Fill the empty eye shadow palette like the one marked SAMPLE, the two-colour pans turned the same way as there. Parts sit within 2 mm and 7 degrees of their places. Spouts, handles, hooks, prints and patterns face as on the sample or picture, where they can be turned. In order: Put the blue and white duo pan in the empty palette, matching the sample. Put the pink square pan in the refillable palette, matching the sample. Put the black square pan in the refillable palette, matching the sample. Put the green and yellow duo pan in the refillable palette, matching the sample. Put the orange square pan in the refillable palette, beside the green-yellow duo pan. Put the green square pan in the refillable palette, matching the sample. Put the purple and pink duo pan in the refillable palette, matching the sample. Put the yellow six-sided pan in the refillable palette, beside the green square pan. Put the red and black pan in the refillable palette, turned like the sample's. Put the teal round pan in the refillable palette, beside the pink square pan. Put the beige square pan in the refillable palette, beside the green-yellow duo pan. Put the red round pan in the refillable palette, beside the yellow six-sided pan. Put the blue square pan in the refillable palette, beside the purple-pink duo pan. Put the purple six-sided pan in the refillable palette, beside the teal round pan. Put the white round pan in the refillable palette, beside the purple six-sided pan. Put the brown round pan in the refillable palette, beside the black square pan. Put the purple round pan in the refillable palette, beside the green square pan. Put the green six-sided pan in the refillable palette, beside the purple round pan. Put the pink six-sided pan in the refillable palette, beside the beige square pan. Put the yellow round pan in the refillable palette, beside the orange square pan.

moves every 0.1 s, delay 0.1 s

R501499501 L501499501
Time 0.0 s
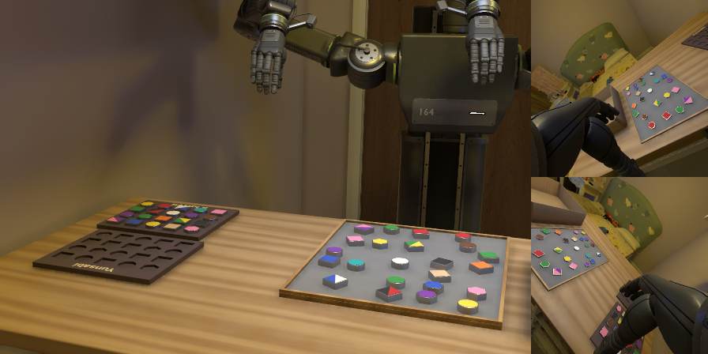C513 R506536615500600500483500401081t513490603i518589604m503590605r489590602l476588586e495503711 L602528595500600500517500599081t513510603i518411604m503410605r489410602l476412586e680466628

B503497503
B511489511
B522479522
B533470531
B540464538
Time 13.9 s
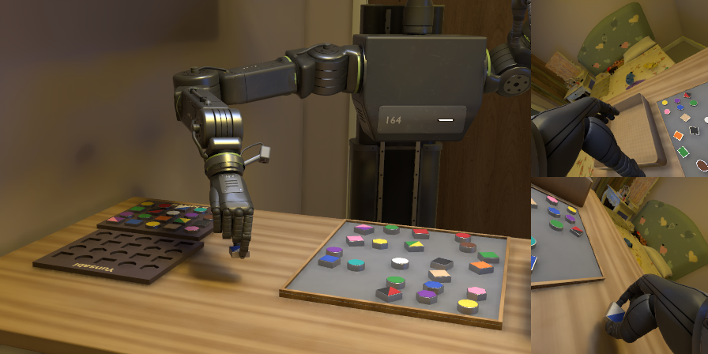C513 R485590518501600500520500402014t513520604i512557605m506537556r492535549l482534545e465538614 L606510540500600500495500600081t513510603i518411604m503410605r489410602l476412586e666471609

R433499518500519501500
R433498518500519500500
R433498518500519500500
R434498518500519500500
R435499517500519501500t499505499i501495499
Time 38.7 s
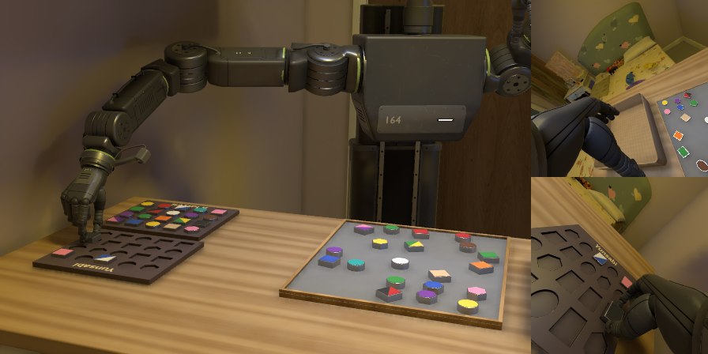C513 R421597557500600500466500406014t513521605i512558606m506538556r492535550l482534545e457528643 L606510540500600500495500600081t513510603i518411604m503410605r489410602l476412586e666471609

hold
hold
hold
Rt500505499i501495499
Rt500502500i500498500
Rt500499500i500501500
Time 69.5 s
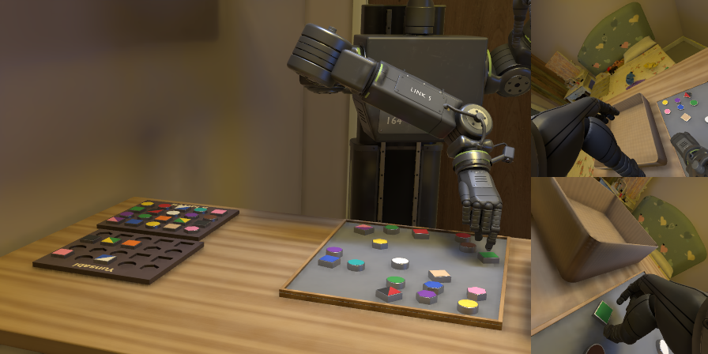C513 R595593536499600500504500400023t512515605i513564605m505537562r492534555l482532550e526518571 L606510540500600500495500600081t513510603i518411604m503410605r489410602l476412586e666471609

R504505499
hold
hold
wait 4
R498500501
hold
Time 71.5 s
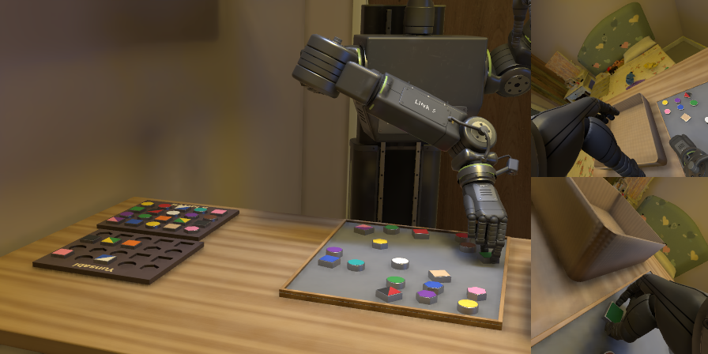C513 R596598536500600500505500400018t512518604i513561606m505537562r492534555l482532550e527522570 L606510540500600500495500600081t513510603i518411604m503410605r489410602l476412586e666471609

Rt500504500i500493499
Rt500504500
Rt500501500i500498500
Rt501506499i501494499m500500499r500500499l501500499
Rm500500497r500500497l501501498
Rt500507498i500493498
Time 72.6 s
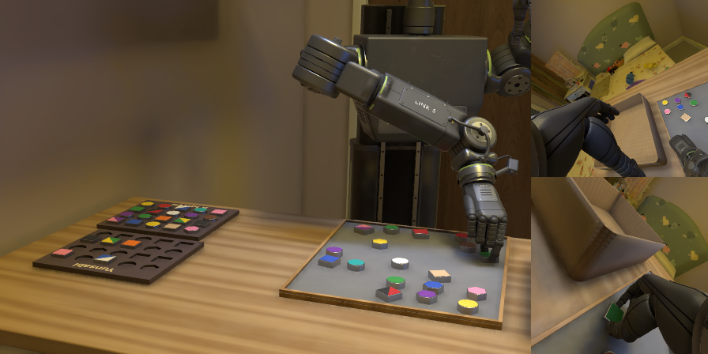C513 R596598536500600500505500400014t512520605i512557605m505537557r491534551l482533546e527522570 L606510540500600500495500600081t513510603i518411604m503410605r489410602l476412586e666471609

hold
R500496501
R500491501
R496485501499501500500
R491482500
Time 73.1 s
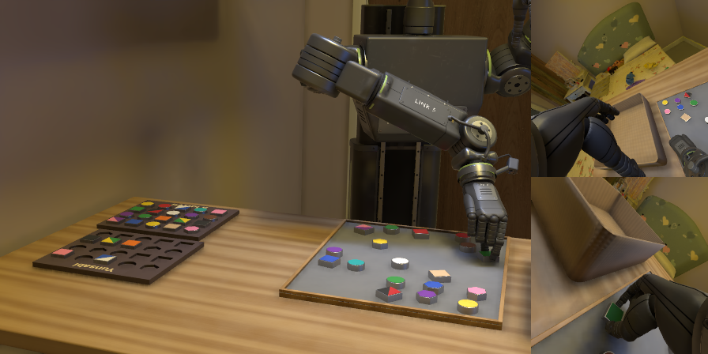C513 R596596536500600500505500400014t513521605i512557606m505537555r492535550l482534545e526521570 L606510540500600500495500600081t513510603i518411604m503410605r489410602l476412586e666471609

R480481500500503500500e482485504
R467483500500504500500e473486506
R452487500500505500500e460487510
R439492499500505500500e450492514
R431496499500505500500e443494519
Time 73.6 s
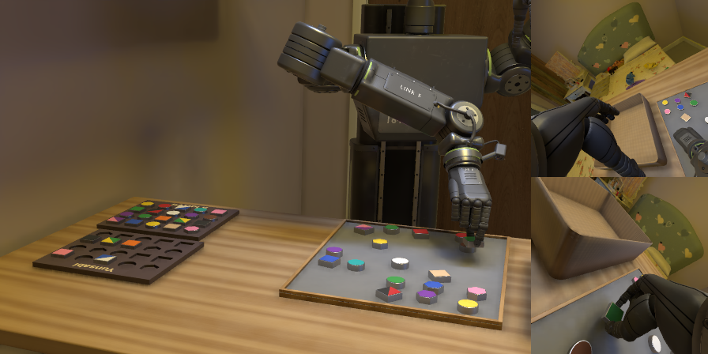C513 R585590536500600500500500400014t513521605i512557606m505537555r492535550l482534545e514515573 L606510540500600500495500600081t513510603i518411604m503410605r489410602l476412586e666471609

R427499499501506500500e442497523
R426500499500506500500e441499528
R426500499500506500500e443501532
R426499499500505501500e446503535
R426499499501505501500e445510540
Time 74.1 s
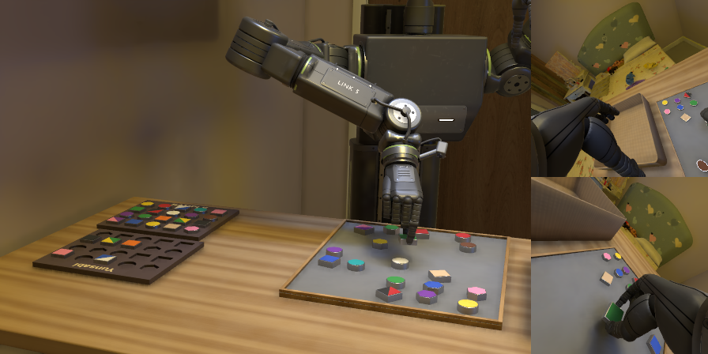C513 R555590535501600499492500400014t513521605i512557606m505537555r492535550l482534545e489515585 L606510540500600500495500600081t513510603i518411604m503410605r489410602l476412586e666471609

R426499499500506501500e448515543
R426500499500506500500
R426500499500506500500e459519546
R426499499500506501500e463518547
R426499499500506501500e470515544
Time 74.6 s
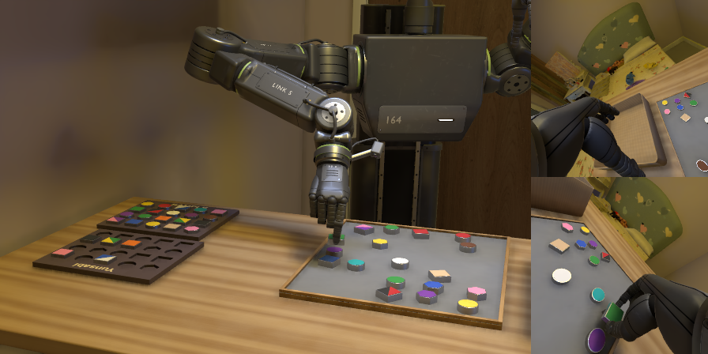C513 R525590534501600500485500401014t513521605i512557606m505537555r492535550l482534545e470521604 L606510540500600500495500600081t513510603i518411604m503410605r489410602l476412586e666471609

R426499499500506501500
R426500500500506501500
R426500500500506500500
R427499499500505500500
R427499499500505500500
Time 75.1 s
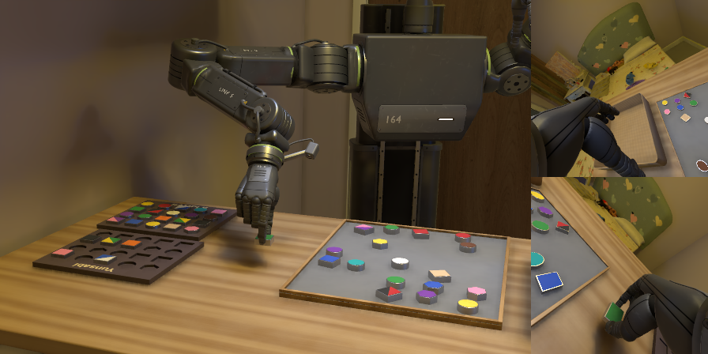C513 R495590534501600500477500403014t513521605i512557606m505537555r492535550l482534545e461526621 L606510540500600500495500600081t513510603i518411604m503410605r489410602l476412586e666471609

R428499499500505501500
R430499499500506501500
R437501499500506501500
R447505499499505501500
R460508500499505501500
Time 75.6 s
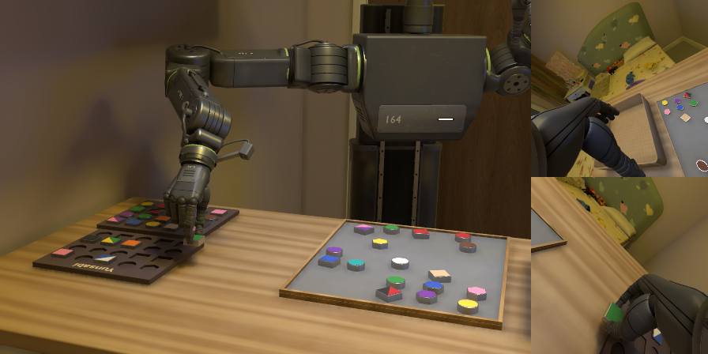C513 R466590533501600501470501405014t513521605i512557606m505537555r492535550l482534545e459528628 L606510540500600500495500600081t513510603i518411604m503410605r489410602l476412586e666471609

R473509501
R485508501
R493506501
R498505501
R500503501
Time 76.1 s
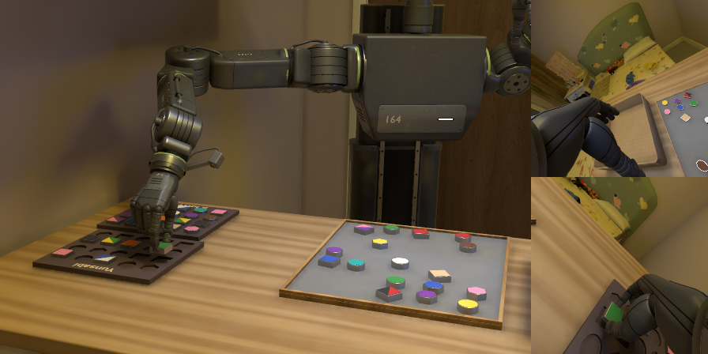C513 R457594533500600500466500406014t513521605i512557606m505537555r492535550l482534545e459529628 L606510540500600500495500600081t513510603i518411604m503410605r489410602l476412586e666471609

hold
hold
hold
Rt499507498
hold
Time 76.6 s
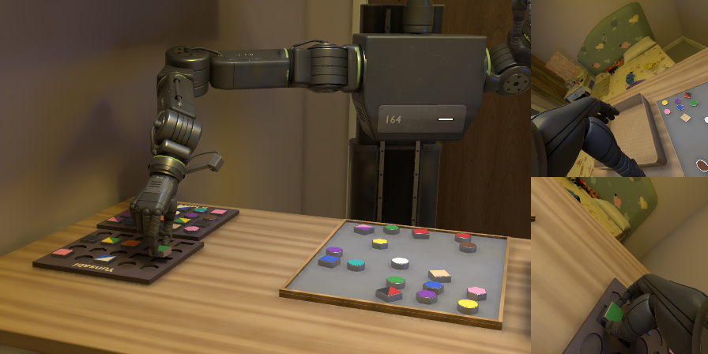C513 R457595533500600500466500406014t512521605i512557606m505537555r492535550l482534545e459529627 L606510540500600500495500600081t513510603i518411604m503410605r489410602l476412586e666471609

R502499501
R502498501
hold
hold
hold
R501502501500503500500
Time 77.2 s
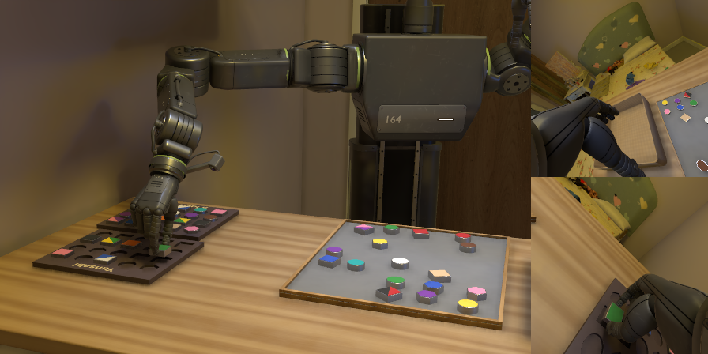C513 R457594533500600500466500406014t511521604i512557606m505537555r492535550l482534545e459529627 L606510540500600500495500600081t513510603i518411604m503410605r489410602l476412586e666471609

R501506501500504500500
R502508501500504500500t501506499
R501507501
R501505501
hold
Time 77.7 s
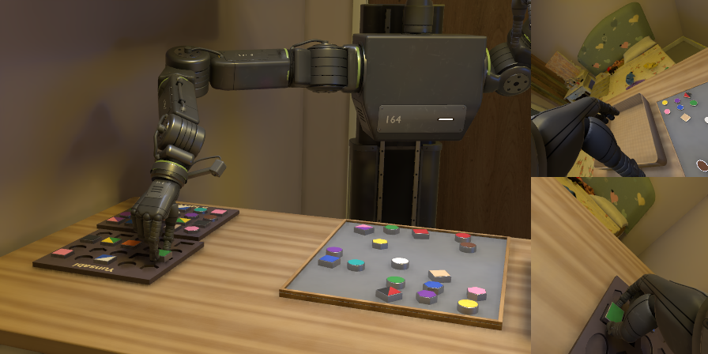C513 R457597533500600500462500407014t511521604i512557606m505537555r492535550l482534545e460529626 L606510540500600500495500600081t513510603i518411604m503410605r489410602l476412586e666471609

hold
hold
R501499501
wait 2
Rt501503499i501496499
Rt500499500i500499500
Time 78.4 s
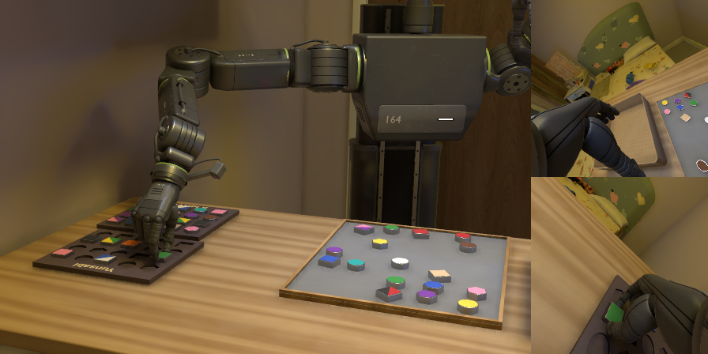C513 R457598533500600500462500407014t511521604i512557606m505537555r492535550l482534545e460529626 L606510540500600500495500600081t513510603i518411604m503410605r489410602l476412586e666471609

Ri500501500
Rt500499500i500502500
Rt500498500i500503500
Rt500497500i500503500
Rt500498500i500503500
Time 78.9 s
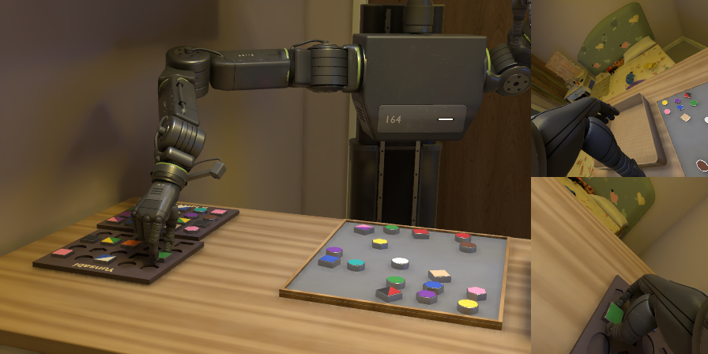C513 R457598533500600500462500407018t511518604i513560606m505537555r492535550l482534545e460529626 L606510540500600500495500600081t513510603i518411604m503410605r489410602l476412586e666471609

hold
R501498501
R501496501
R501492501i500501500m500500501r500500501l500500501
R501487501t501500500m500500504
R502483502500498500500t501498500i500502500m500500505r500500502l500500501
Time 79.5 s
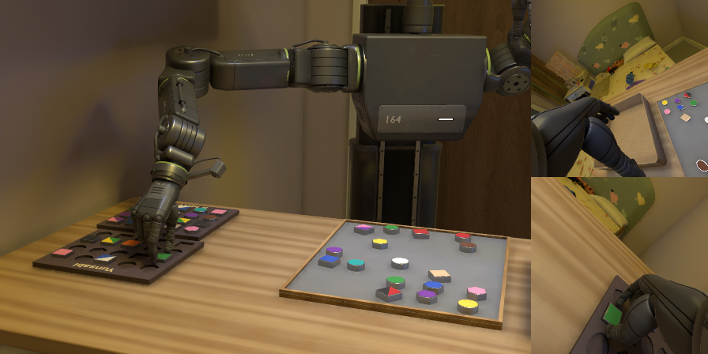C513 R457596533500600500462500407020t511517604i513562606m505537556r492535550l482534546e459529627 L606510540500600500495500600081t513510603i518411604m503410605r489410602l476412586e666471609

R505481503500494500500i500501500m500500505l500500501
R509482505500489500500r500500502l500500501
R514486507500483500500l500500501
R520491510500479500500m500500501r500500502l500500501
R525495513500477500500l500500501
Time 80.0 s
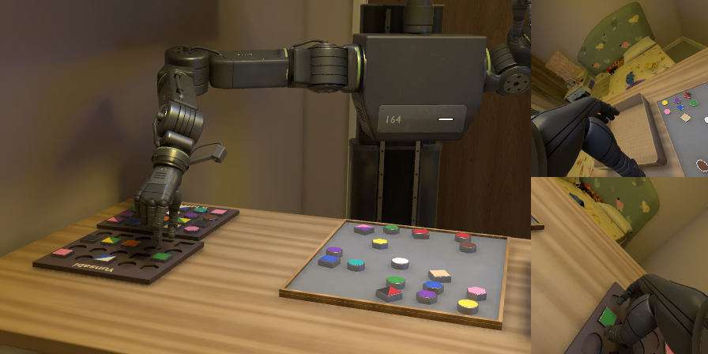C513 R460590534500600500475500403023t512515604i513564606m505537562r492535553l481534547e458529631 L606510540500600500495500600081t513510603i518411604m503410605r489410602l476412586e666471609

R529497514500476500500l500500501
R530498515500476500500r500500501
R531499515500475500500
R531499515500475500500r500499501l501500501
R531499515500475500500
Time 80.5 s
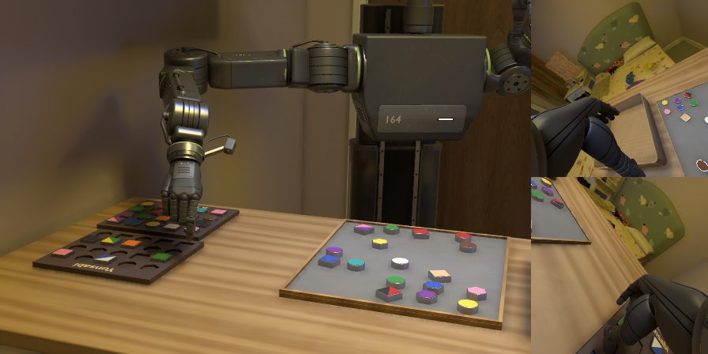C513 R471589540499600500509500400023t512515604i513564606m505536562r492535554l481534548e458530635 L606510540500600500495500600081t513510603i518411604m503410605r489410602l476412586e666471609

R531499515500476499500
R531499515500476499500l500499500
R531499515500476499500
R531499516500476500500l500499500
R531499516501475500500l500500501
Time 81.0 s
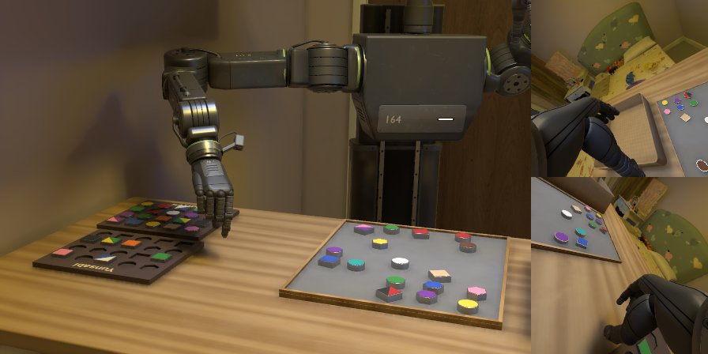C513 R484589545500600500541500409023t512515604i513564606m505536562r492534555l482533549e457530637 L606510540500600500495500600081t513510603i518411604m503410605r489410602l476412586e666471609

R531499515501475500500
R531499515501475500500l501500501
R531499515500476499500
R531499515500476499500
R531499515500476499500
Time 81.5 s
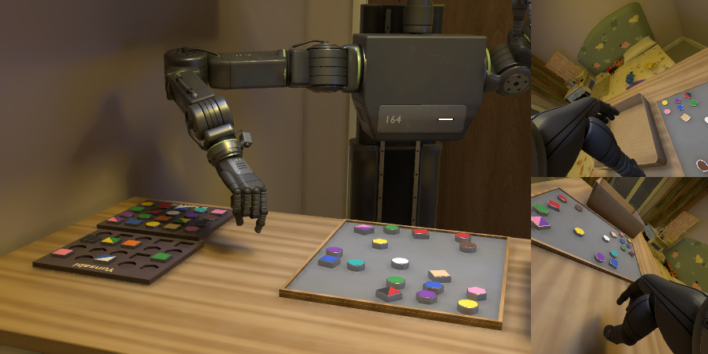C513 R496589551500600500570500428023t512515604i513564606m505536562r492534555l482533550e458530635 L606510540500600500495500600081t513510603i518411604m503410605r489410602l476412586e666471609

R531499515500476500500
R531499515500476500500
R531499515500475500500
R531499515500475500500
R531499515500475500500e504494482 Le499501499
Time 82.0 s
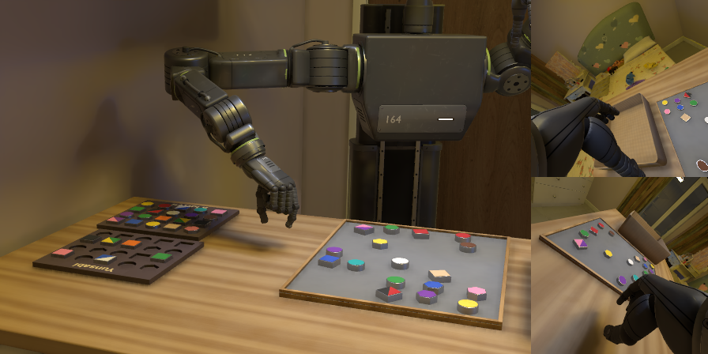C513 R509589557500600500590500456023t512515604i513564606m505536562r492534555l482533550e459530630 L606510540500600500495500600081t513510603i518411604m503410605r489410602l476412586e666471609

R531499516501476500500
R531499515500476500500
R531499515501476500500
R531499515500476500500
R531499515500476500500
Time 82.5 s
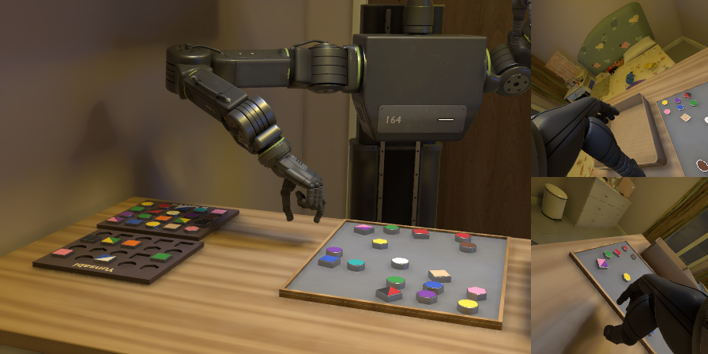C513 R521589562500600500599500489023t512515604i513564606m505536562r492534555l482533550e461527622 L606510540500600500495500600081t513510603i518411604m503410605r489410602l476412586e666471609

R531499515500476499500
R531499516500475499500
R531499516500475500500e514493471
R531499515500476500500
R531499515500476500500
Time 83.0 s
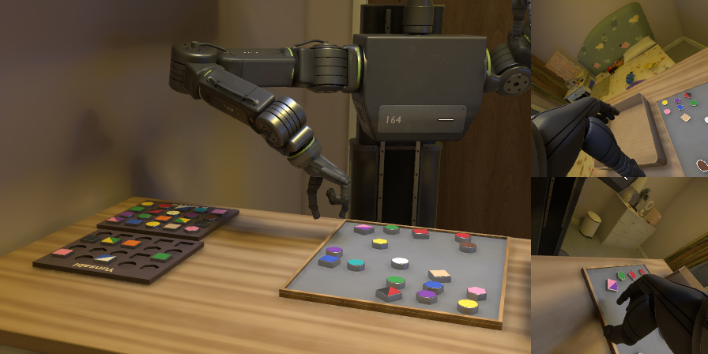C513 R533589568500600500597500524023t512515604i513564606m505536562r492534555l482533550e465525612 L606510540500600500495500600081t513510603i518411604m503410605r489410602l476412586e666471609

R530501515501476500500
R529502515501476500500
R527504513500477500500
R523508511500478500500
R517510509500481500500e518501477
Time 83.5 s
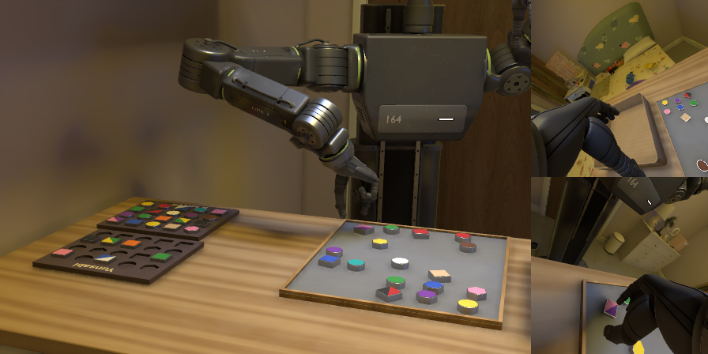C513 R545590573500600500584500555023t512515604i513564606m505536562r492534555l482533550e472525600 L606510540500600500495500600081t513510603i518411604m503410605r489410602l476412586e666471609

R512510506500486500500e515501482
R507508504500491500500
R503506502
hold
hold
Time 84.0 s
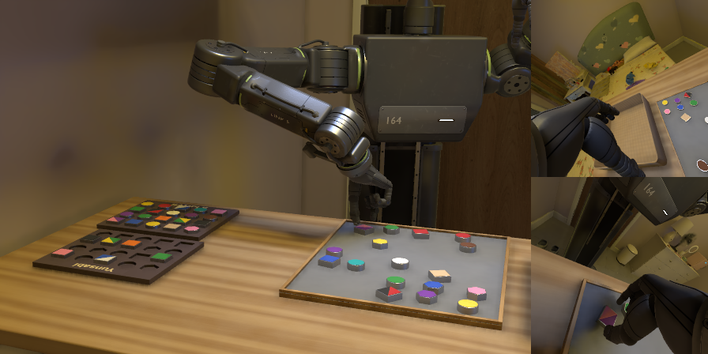C513 R549594575500600500574500568023t512515604i513564606m505536562r492534555l482533550e476525596 L606510540500600500495500600081t513510603i518411604m503410605r489410602l476412586e666471609

hold
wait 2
R501504501
R500508501t500503500i500497500
R500510501t501504500i501495499l500500499
R500508501t500502500i500498500l500499500
